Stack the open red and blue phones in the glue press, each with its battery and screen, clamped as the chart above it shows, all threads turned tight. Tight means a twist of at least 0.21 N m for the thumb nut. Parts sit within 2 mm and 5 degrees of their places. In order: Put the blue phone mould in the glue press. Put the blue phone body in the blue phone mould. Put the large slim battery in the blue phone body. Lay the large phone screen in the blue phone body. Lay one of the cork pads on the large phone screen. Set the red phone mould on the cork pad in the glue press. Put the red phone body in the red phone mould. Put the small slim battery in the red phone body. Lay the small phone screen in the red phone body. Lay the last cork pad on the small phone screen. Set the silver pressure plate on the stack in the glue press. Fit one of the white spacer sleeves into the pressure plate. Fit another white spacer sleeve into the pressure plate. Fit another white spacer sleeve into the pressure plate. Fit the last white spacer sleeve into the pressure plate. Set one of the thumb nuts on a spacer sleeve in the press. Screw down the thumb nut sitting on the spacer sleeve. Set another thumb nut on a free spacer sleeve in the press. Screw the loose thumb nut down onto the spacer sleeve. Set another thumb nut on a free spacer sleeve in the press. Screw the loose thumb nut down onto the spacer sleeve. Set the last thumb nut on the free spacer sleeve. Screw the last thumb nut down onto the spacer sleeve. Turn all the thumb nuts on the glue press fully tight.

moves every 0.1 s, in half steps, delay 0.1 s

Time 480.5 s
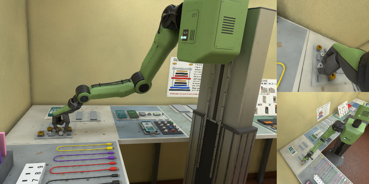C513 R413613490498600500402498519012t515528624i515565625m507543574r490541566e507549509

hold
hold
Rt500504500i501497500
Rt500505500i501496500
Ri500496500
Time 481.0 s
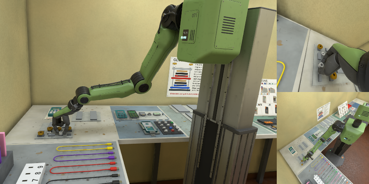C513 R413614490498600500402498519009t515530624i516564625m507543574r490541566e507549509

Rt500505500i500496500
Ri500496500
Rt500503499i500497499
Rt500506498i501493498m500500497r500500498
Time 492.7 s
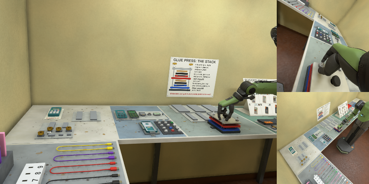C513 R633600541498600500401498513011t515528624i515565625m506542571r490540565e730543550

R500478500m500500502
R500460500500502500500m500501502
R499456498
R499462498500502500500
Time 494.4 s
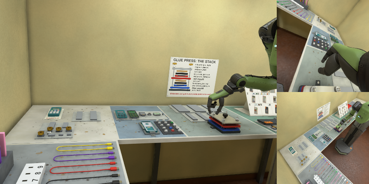C513 R610590538497600500401497510012t515528624i515565625m506543574r490540566e707541555

B558501516
B563501517
B567501517
B569501519
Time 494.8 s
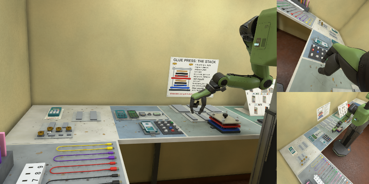C513 R581590533498600500400498505012t515528624i515565625m506543574r490540566e677541554

B571501519
R499500498 B573501520
B574501521
B573502521
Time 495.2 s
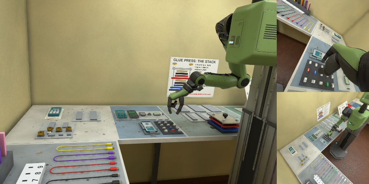C513 R548590525498600500400498499012t515528624i515565625m506543574r490540566e642542552

B571502520
B570501518
B567501516
B563501518
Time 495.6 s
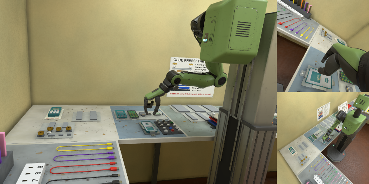C513 R516590515498600499400498494012t515528624i515565625m506543574r490540566e609542548

B558501517
B553501514
B548501513
B542501511
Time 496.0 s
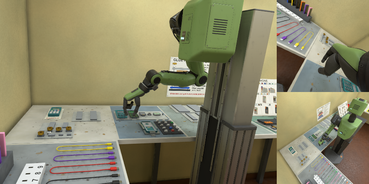C513 R491591506498600499401498489012t515528624i515565625m506543574r490540566e583542543

B535501509
B527500506
B519500504
B512500503
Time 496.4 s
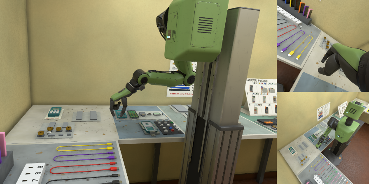C513 R478591502498600499401498487012t515528624i515565625m506543574r490540566e569542540

hold
hold
hold
hold
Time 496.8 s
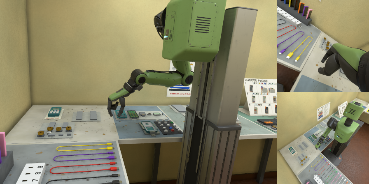C513 R478590501498600499401498487012t515528624i515565625m506543574r490540566e568542540

hold
R495500498 B500500500
R472504495500504500500
R447508493500508500500
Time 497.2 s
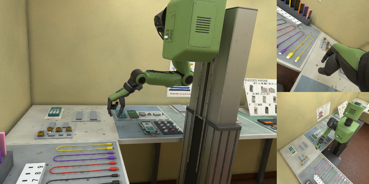C513 R475591501498600499401498488012t515528624i515565625m506543574r490540566e566543539

R419512490500510500500
R402514487500510500500
R393516486500510500500
R393516486500508500500
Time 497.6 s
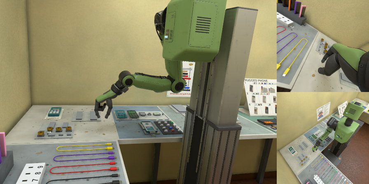C513 R456594498498600500400498495012t515528624i515565625m506543574r490540566e549553530

R393514486500506500500
R394514488500506500500
R392514489
R394514488501504502500
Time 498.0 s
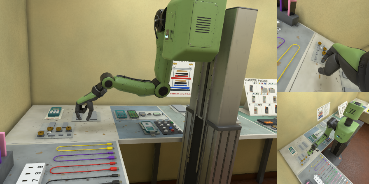C513 R433597495498600500400498499012t515528624i515565625m506543574r490540566e528557521

R394514488
R394514488
R398514487
R405514488
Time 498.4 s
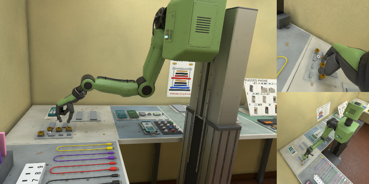C513 R411601492498600500400498500012t515528624i515565625m506543574r490540566e507554513

R420516492
R438518495
R463524497
R482526499500498500500
